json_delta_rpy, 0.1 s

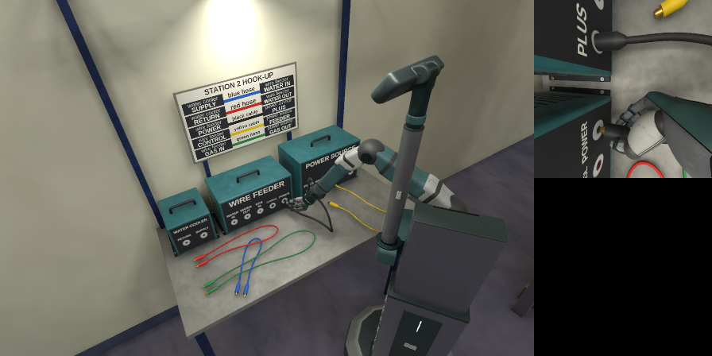R 175 681 925, -8 95 -29, 28 -25 -93, 20, tips 14 29 124, 21 65 126, 4 65 124. Base. Camera -875 186 1977, 69 40 -59, 44 -89 -10

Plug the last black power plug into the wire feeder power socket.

{"arm": {"grip": 0.06}}
